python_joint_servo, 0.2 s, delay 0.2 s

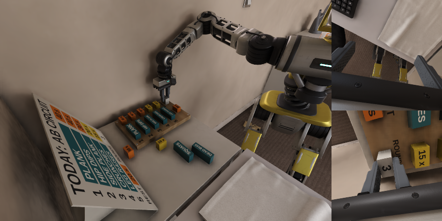R joints 62 118 -88 105 -83 65 -87, 192 -576 52, -1 1 -100, 96 -29 -1, 23. L joints 122 28 -102 81 -63 98 -128, 472 133 308, 0 0 -100, 0 -100 0, 110. Torso joints 310. Base. Camera 801 -174 521, -67 -44 -60, -55 84 0
right.servo_j([1.087, 2.052, -1.536, 1.831, -1.444, 1.142, -1.521])
right.gripper.move(0.023)
left.servo_j([2.132, 0.489, -1.776, 1.410, -1.097, 1.718, -2.237])
left.gripper.move(0.110)
torso.move(0.310)
base.move(0.000, 0.000, 0.000)

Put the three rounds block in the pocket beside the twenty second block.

right.servo_j([1.080, 2.037, -1.561, 1.824, -1.452, 1.109, -1.517])
right.gripper.move(0.000)
